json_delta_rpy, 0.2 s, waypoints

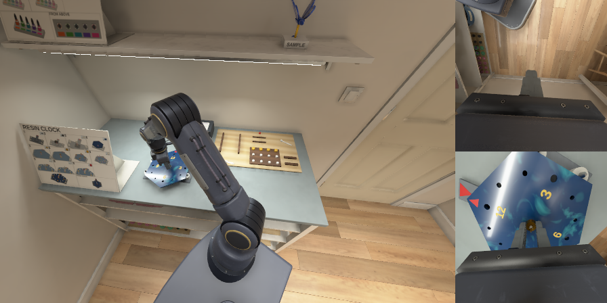R 541 -255 52, 0 0 -100, -86 50 0, 18. L 172 380 251, 1 0 -100, -48 88 0, 0. Base. Head -54 49. Camera 19 -63 686, 39 -53 -75, -81 -59 0

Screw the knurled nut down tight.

{"right": {"position": {"x": -1.9, "y": -0.8, "z": -0.8}, "rotation": {"roll": -0.4, "pitch": 0.4, "yaw": -26.5}, "grip": 0.00}, "left": {"position": {"x": -0.4, "y": -0.1, "z": 0.0}, "rotation": {"roll": 0.1, "pitch": 0.0, "yaw": 0.0}}, "base": {"forward": -0.1, "left": 0.0, "turn_left": 0.0}, "head": {"pan": 0.1, "tilt": 0.0}}
